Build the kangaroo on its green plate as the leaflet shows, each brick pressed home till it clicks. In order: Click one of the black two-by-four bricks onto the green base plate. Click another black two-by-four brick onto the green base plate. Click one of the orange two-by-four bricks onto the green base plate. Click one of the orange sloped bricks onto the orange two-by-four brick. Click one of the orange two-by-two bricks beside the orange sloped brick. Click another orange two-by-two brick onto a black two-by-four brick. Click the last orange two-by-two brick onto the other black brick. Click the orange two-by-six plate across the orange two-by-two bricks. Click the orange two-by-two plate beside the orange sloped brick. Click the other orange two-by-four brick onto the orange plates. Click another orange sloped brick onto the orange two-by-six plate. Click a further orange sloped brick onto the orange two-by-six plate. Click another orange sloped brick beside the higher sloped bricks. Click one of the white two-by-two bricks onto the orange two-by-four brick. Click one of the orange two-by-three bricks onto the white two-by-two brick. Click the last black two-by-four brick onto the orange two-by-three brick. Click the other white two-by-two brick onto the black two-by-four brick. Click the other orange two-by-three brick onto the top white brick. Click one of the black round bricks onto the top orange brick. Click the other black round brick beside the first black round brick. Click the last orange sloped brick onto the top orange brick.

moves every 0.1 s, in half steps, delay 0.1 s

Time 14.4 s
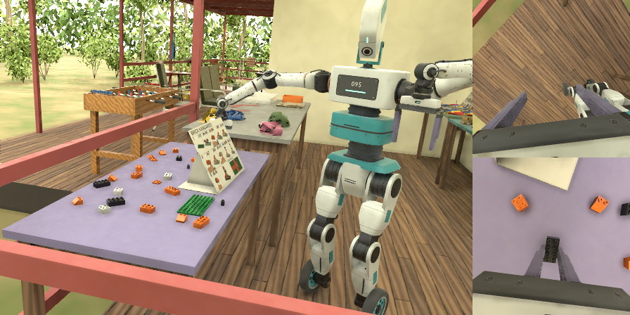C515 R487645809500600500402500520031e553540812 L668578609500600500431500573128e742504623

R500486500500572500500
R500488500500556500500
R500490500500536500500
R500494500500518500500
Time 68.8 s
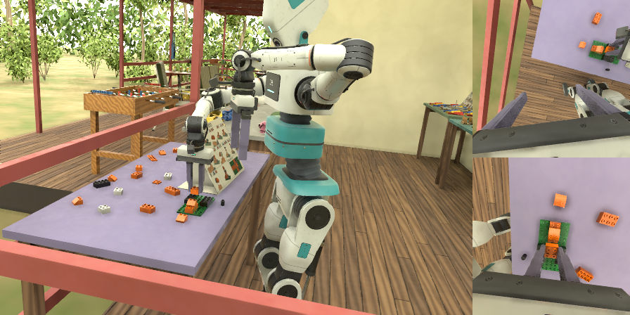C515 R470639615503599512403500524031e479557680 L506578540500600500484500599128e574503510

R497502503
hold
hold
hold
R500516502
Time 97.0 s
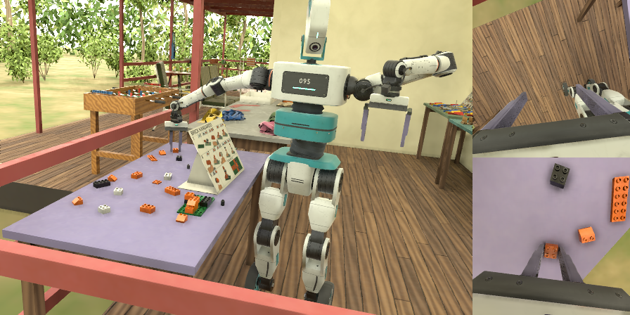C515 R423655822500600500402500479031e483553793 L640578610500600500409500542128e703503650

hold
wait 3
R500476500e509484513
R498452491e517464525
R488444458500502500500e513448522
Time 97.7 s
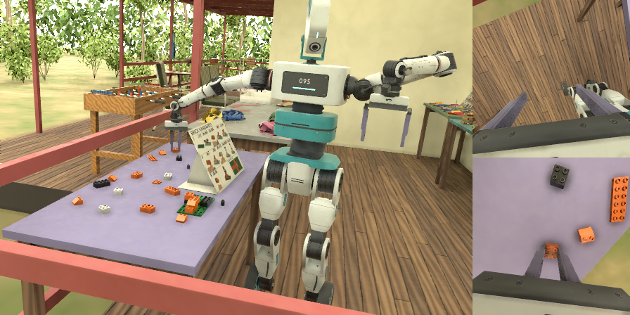C515 R423653822500600500402500479031e484551794 L640578610500600500409500542128e703503650

R475446418500504500500
R471454392500504500500
R471460384498504500500
R472464380498506500500
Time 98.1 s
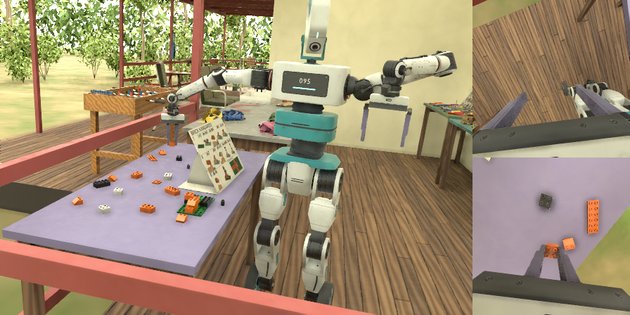C515 R419641807500600501402500481031e484538797 L640578610500600500409500542128e703503650

R474468380498508500500
R477472379498506500500
R479472377500506500500
R485472377500508500500
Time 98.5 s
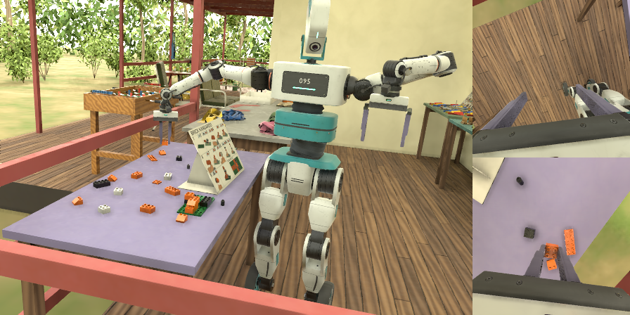C515 R412633778500600500401500486031e477531790 L640578610500600500409500542128e703503650

R490472376500508500500e472506470
R494474377498508500500
R496476375498508500500
R504478377500508500500
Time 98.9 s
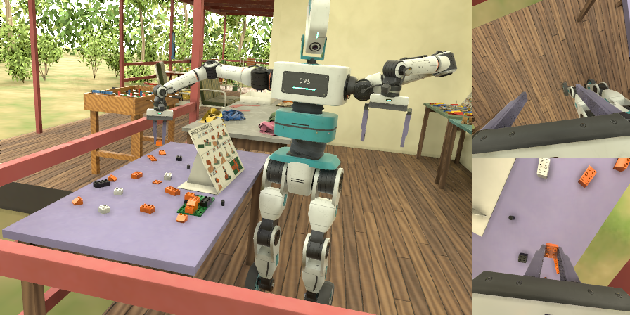C515 R410628754500600500400500491031e472531785 L640578610500600500409500542128e703503650

R508478376500508500500
R516478376500508500500
R523480376500508500500
R527482377498508501500
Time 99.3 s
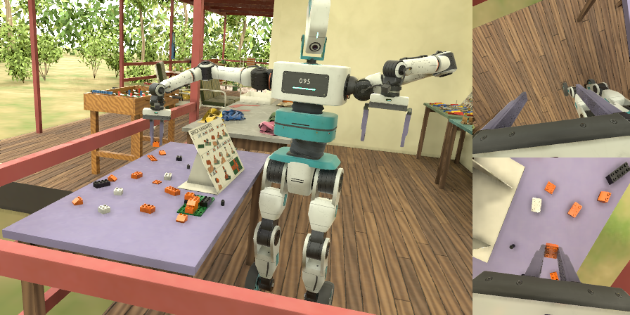C515 R412623726500600500400500497031e465533775 L640578610500600500409500542128e703503650

R532482378498508500500
R540484382500508500500
R546486382500508500500
R551488385500508500500
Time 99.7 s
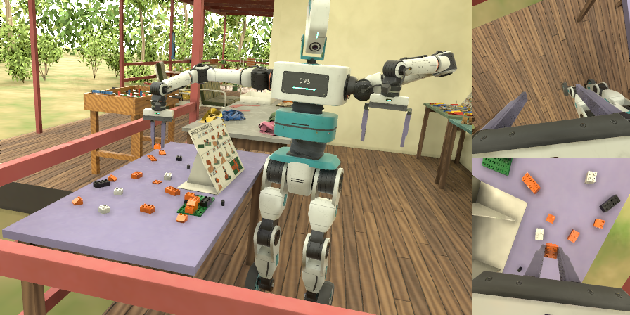C515 R421619697500600500400500504031e458538758 L640578610500600500409500542128e703503650

R557490386498508500500e481506425
R564494390498508500500
R568494393498508501500
R573500397500508500500
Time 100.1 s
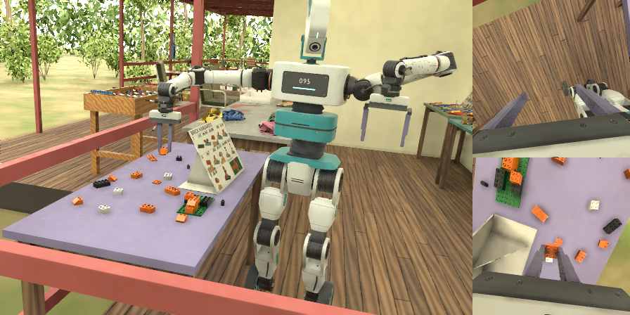C515 R432617675500600500400500510031e456539746 L640578610500600500409500542128e703503650

R575502399500508500500
R578506402500506500500
R583510405498506500500
R585516408498506500500
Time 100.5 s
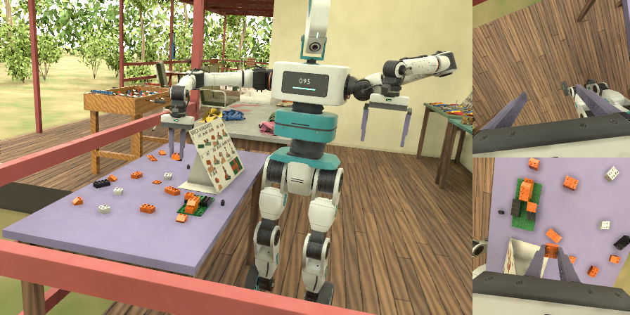C515 R448617653500600500401500515031e456541727 L640578610500600500409500542128e703503650

R586522410498506500500e525510409
R585532414498506500500
R582544419498506501500
R573564432500506500500
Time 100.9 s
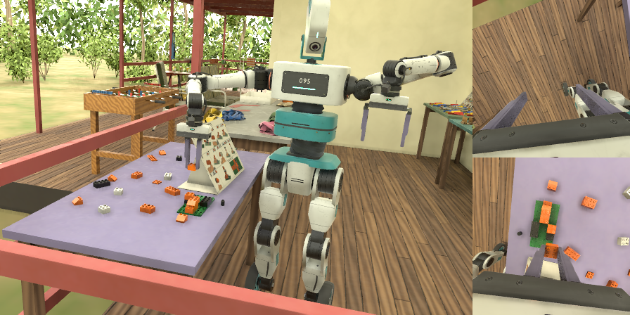C515 R467622633500600500402500520031e461544707 L640578610500600500409500542128e703503650

R557576446498504500500
R532572469
R513558489498502501500
R500532498
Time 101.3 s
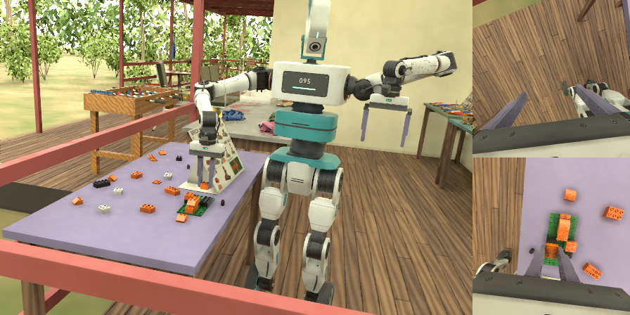C515 R480637621500600500403500523031e470552694 L640578609500600500409500542128e703503650

hold
R498500501
hold
hold
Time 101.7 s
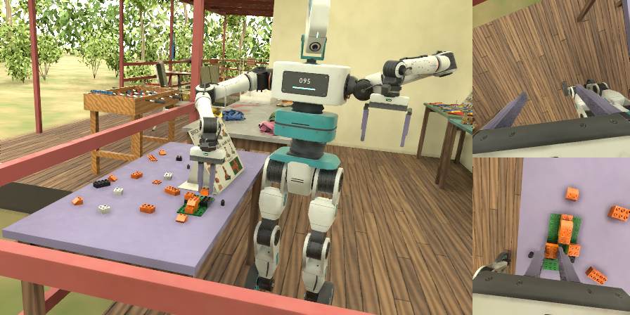C515 R480641621500600499403500524031e470554693 L640578610500600500409500542128e703503650

hold
R501516502
R501530502502498499500
R500528500
R499516498
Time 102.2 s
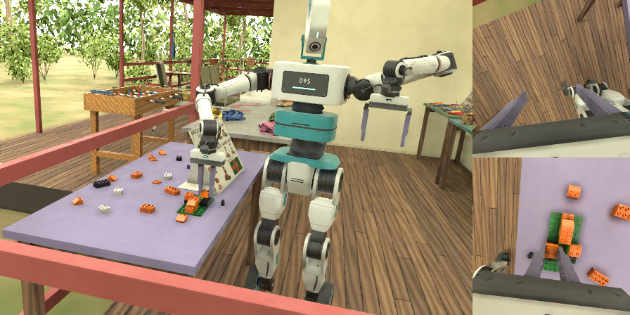C515 R480645621501600501403500523031e472556692 L640578610500600500409500542128e703503650

R499510498
hold
R498504500
R498506500
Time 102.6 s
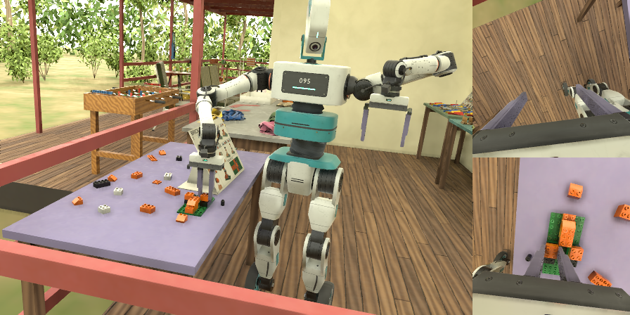C515 R480647621501600501403500523031e472557692 L640578610500600500409500542128e703503650

R498510500
R500512500
R500516500
R500520500
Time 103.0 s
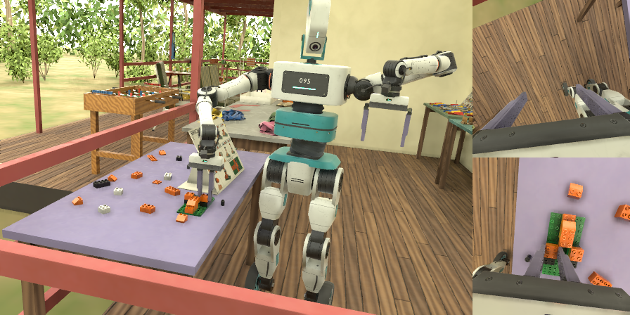C515 R479648621500600500403500523031e473558692 L640578610500600500409500542128e703503650

hold
R500512500
R500506500
R500502500
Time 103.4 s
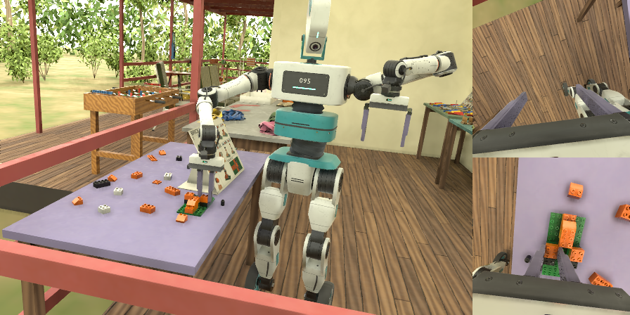C515 R479648621500600500403500523031e473558692 L640578610500600500409500542128e703503650

R500500500
hold
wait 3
R501500502
hold
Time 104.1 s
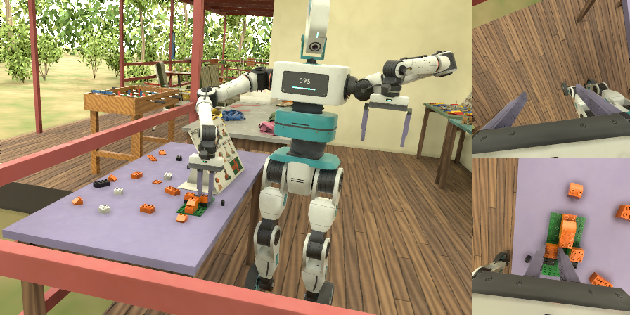C515 R479648621500600500403500523031e473558692 L640578610500600500409500542128e703503650

hold
R500500500
hold
R500500500500500500515
R500500500500500500509
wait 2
R500496500
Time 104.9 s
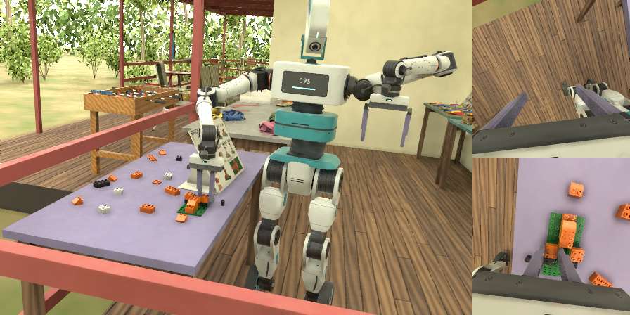C515 R480648621500600500403500523040e473558692 L640578610500600500409500542128e703503650

R500478500
R495458503
R467448517500504500500
R436452532500508500500
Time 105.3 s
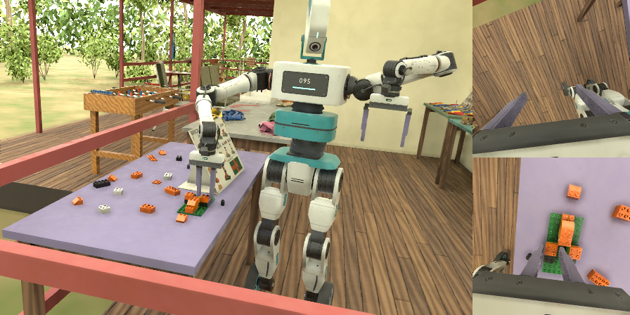C515 R479644621500600500403500523040e471555693 L640578610500600500409500542128e703503650

R412466546500510500500
R400482555498510500540
R394490560498512500540
R396494563500514500540
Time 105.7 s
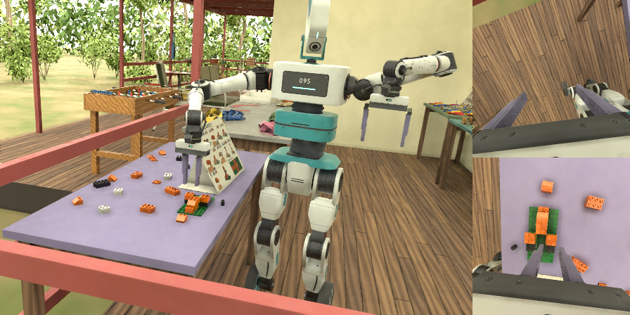C515 R459636632500600499405500531040e462550708 L640578610500600500409500542128e703503650

R399496566500516502540
R400498570498516501540
R404498573498516501540
R406498578498516501533
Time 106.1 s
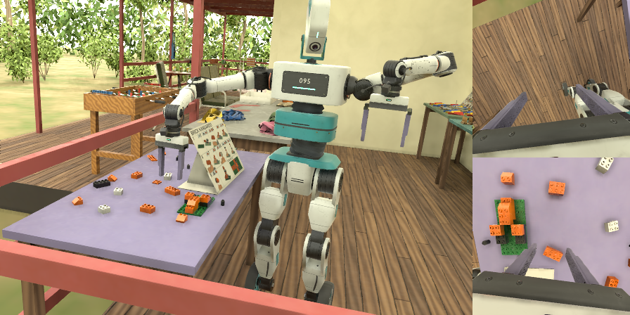C515 R439635645500600498409500540083e459549717 L640578610500600500409500542128e703503650

R412498581500516502500
R415500586500518502500
R422502592498518501500
R426502597498518501500
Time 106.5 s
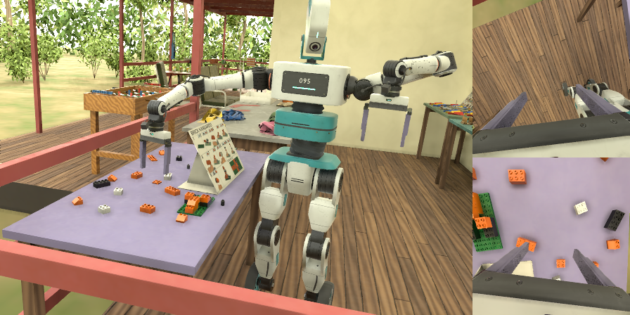C515 R417635665498600497415500553116e456547732 L640578610500600500409500542128e703503650

R432504600498518501500
R439504602499518504500
R446504608499518504500
R454504612498518501500
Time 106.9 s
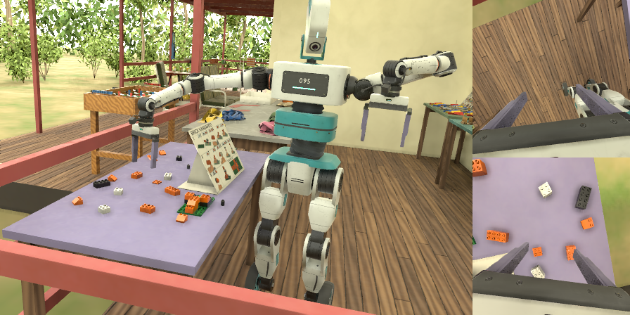C515 R403635688496600495423500564116e456546744 L640578610500600500409500542128e703503650

R461506616498518501500
R469506616500518502500
R477506618500518502500
R483506619500518502500
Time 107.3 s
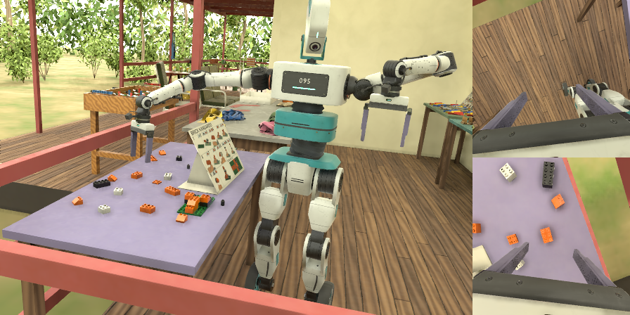C515 R395637713494600494433500574116e458542757 L640578610500600500409500542128e703503650

R488508621500516502500
R493508620500516502500
R499508621500516502500
R503510620500514502500
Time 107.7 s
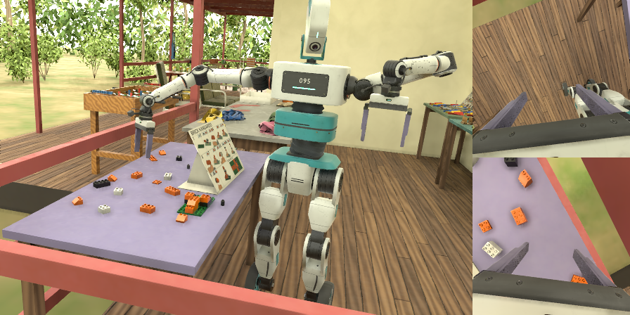C515 R393638739492600495443500582116e461536767 L640578610500600500409500542128e703503650

R507512619500514502500e516482537
R512512618498514501500
R513514614498512501500
R513516606500510502500
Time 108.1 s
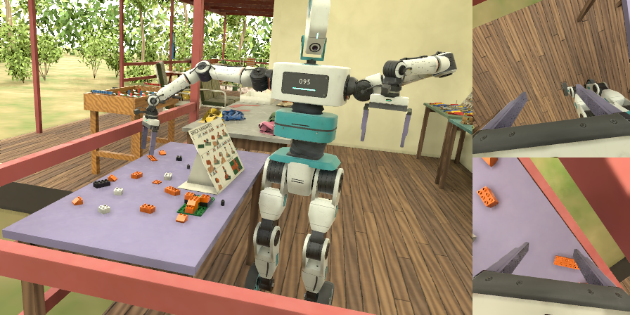C515 R395641766490599494452501588116e465532774 L640578610500600500409500542128e703504650

R510520575502506500500
R507522545502504500500
R503516519
hold
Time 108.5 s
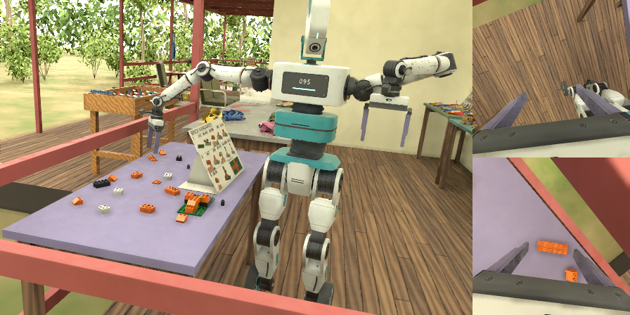C515 R397645779489599494456500590116e465534774 L640578610500600500409500542128e703504650

hold
hold
hold
R500522500
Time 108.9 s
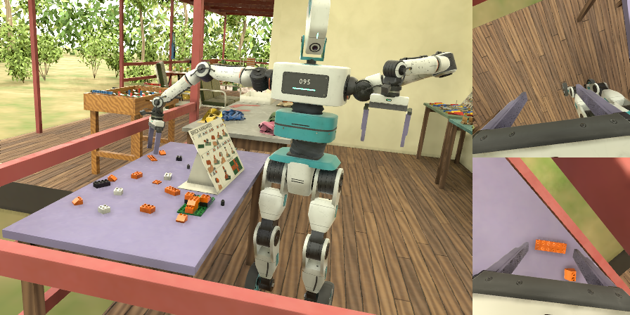C515 R397645780489599495456500590116e464534773 L640578610500600500409500542128e703504650

R500540500
R498542500
R498534501
R500524502
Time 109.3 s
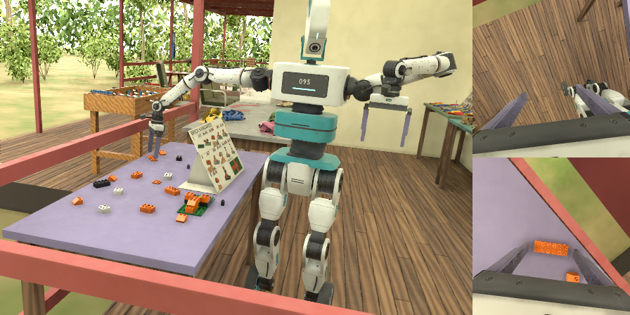C515 R397653780489599495456500590116e462541768 L640578610500600500409500542128e703504650

R500514502
hold
R500502500
hold
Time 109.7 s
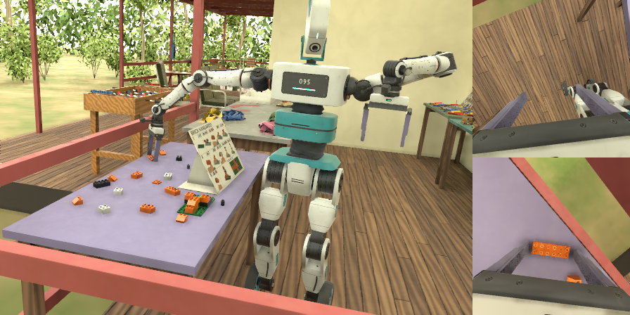C515 R397655780489599495456500590116e461543766 L640578610500600500409500542128e703504650

R500500500500500500460
R500500500500500500460
R500500500500500500460
hold
R500500500500500500460
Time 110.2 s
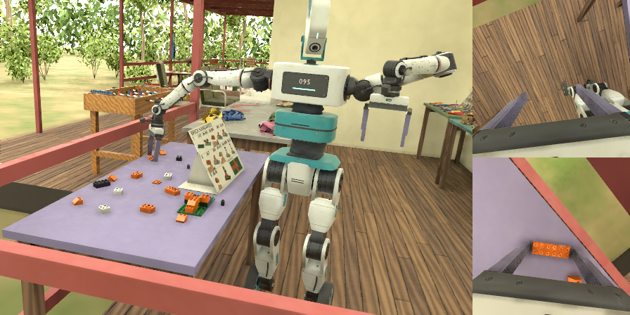C515 R397656780489599495456500590095e461543766 L640578610500600500409500542128e703504650

R500500500500500500460
R500500500500500500490
R500500500500500500490
R500500500500500500490
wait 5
R500476500
R501450496
R502428484498498500500
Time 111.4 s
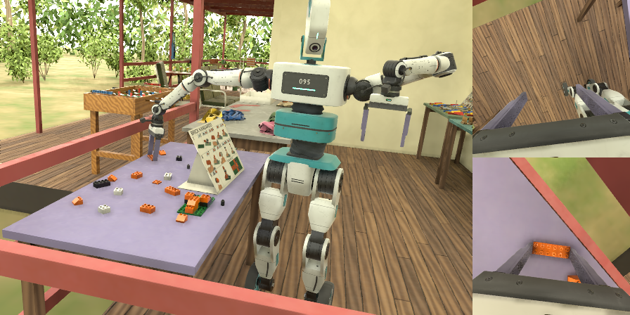C515 R397654780489599495456500590095e462541768 L640578610500600500409500542128e703504650

R502418467499494498500
R501416447500490498500
R500418424500488500500
R499426403500486500500
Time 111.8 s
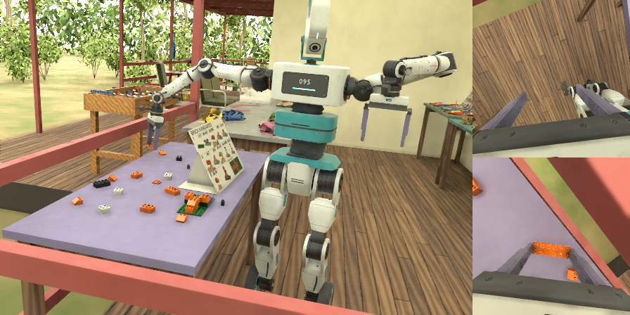C515 R397637773489599494452500588095e467529777 L640578610500600500409500542128e703504650

R500438391498486500500
R504448384499486498500
R509456381500486498500
R513462380500484500500
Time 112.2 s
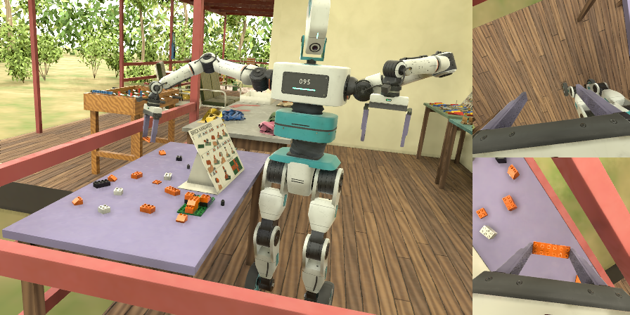C515 R398621747490599494442500582095e467523776 L640578610500600500409500542128e703504650

R515466380498484500500
R522470380498482500500
R526474379498482500500
R530476378498482500500
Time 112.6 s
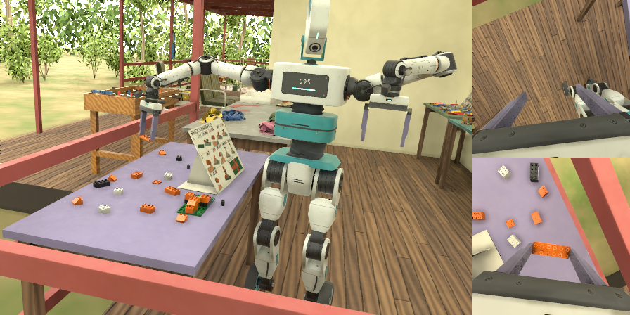C515 R401615724491599493434500575095e465527773 L640578610500600500409500542128e703504650

R536480379500482500500
R544486383500482500500
R549488385500482500500
R555492386498482500500e482542438
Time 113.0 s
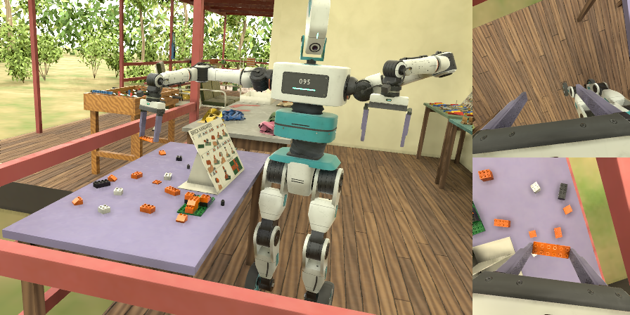C515 R410610695492599491423500564095e459540760 L640578610500600500409500542128e703504650

R559496387498482500500e486536433
R564500390500482500500
R571504396500482500500
R577508400498484500500
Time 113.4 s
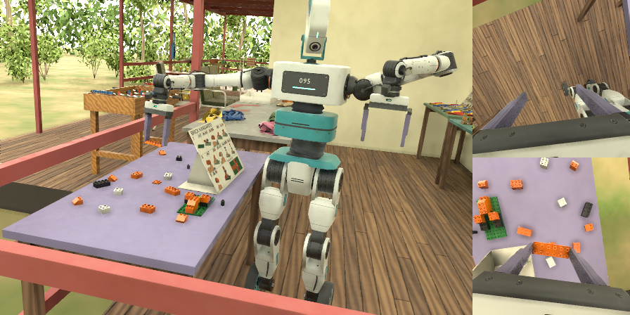C515 R424609671494599490415500553095e456548745 L640578610500600500409500542128e703503650

R580512402498484500500
R583516405500484500500
R586522410500484500500
R587530415498484500500
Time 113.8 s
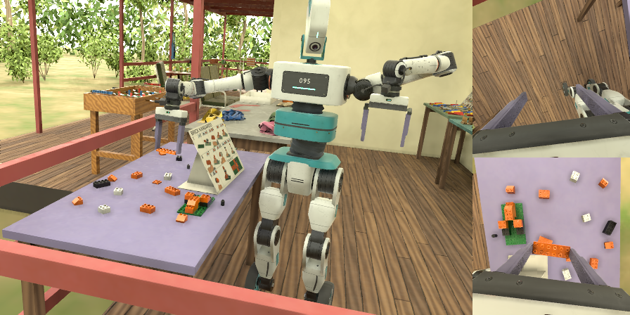C515 R441612649495599489409500542095e458555728 L640578610500600500409500542128e703503650

R588536419498484500500
R587546425498486500500
R586558429500488500500
R573574440500488500500
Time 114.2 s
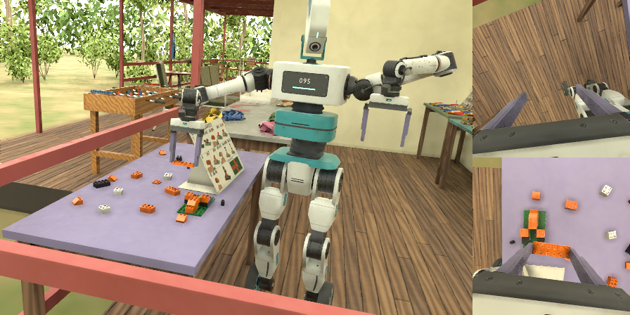C515 R458619634496599489405500533095e462560717 L640578610500600500409500542128e703503650

R557588454498488501500
R536584472498492500500
R517568488498496500500
R505540497498498500500
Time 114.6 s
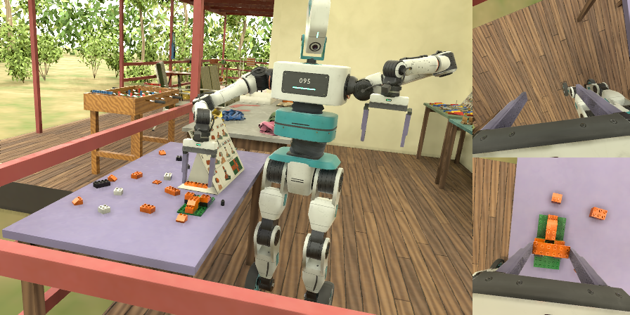C515 R471637624497599489403500525095e469568706 L640578610500600500409500542128e703503650

R500516500
R498502500
hold
hold
R500502502
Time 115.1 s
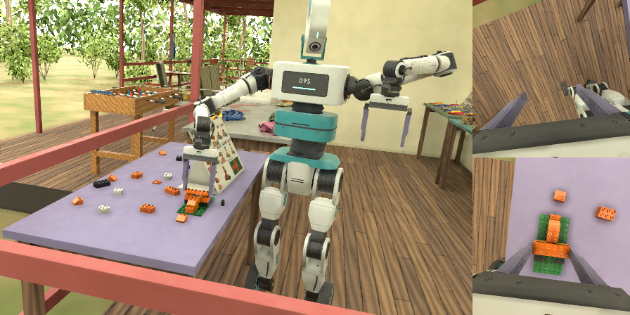C515 R472642623497599488403500524095e470570706 L640578610500600500409500542128e703503650

R502504500501498502500
R502506500
hold
R500504500
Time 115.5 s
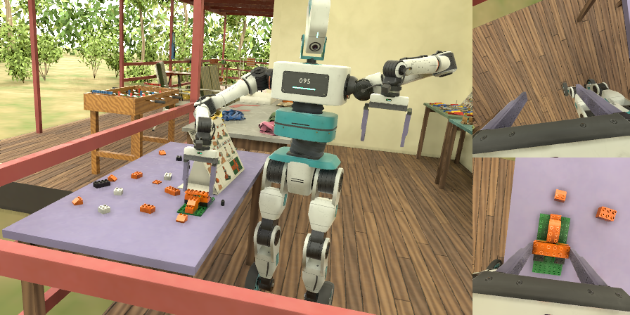C515 R472643623496599489403499523095e470570706 L640578610500600500409500542128e703503650

R500506500
R500512500
R500520500
R500528502
